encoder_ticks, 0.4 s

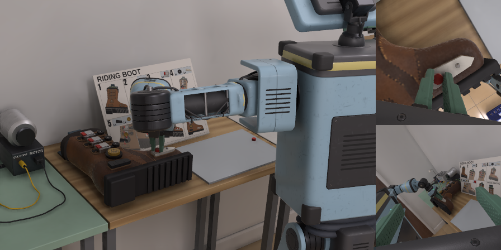R joints 46 48 5 123 -55 70 -3, 344 -204 485, 12 99 -7, 93 -14 -35, 110. L joints 88 111 -96 130 -96 59 -5, 260 475 138, 25 -12 -96, -42 -91 0, 15. Torso joints 513. Base. Camera -1332 856 978, 87 -26 -42, -27 -96 5
2570,2589,2099,3443,1426,2846,2017,110,3048,3308,956,3529,958,2725,1987,15,513,0,0,2048

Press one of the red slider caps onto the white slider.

2568,2588,2100,3443,1426,2847,2016,110,3048,3307,956,3525,966,2724,1981,25,514,0,0,2048
